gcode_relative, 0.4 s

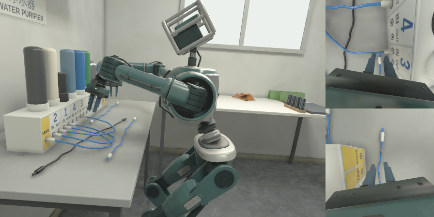R 485 -485 90, 5 -26 -97, -98 -20 0, 23. L 503 -70 86, 25 16 -96, 92 -33 19, 23. Base. Camera 164 981 363, -2 -97 -23, -100 0 7

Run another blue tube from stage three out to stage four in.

T1 G91 G1 X-5.2 Y-69.3 Z-17.9 A-0.5 B0.3 C-13.3 S23.2
T2 G91 G1 X-3.2 Y-40.8 Z-17.7 A-0.2 B-1.0 C12.1 S23.2
